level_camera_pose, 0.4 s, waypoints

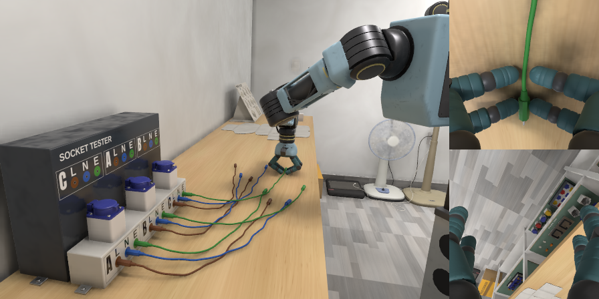R 701 58 1147, 0 100 0, -96 0 -27, 112, tips 19 -66 131, 19 66 131, -19 66 131, -19 -66 131. L 238 423 1208, -1 100 -1, -94 0 33, 8, tips 19 12 109, 19 -12 109, -19 -13 109, -19 13 109. Base. Camera 416, 0 26 97, 100 0 0
R675514537500600500404500473112t500500500i500500500m500500500r500500500 L559606552499600499406500533008t500500500i500500500m500500500r500500500 B500500500

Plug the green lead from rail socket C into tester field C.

L559607552499600498406500533000t500492500i500508500m500499500r500501500
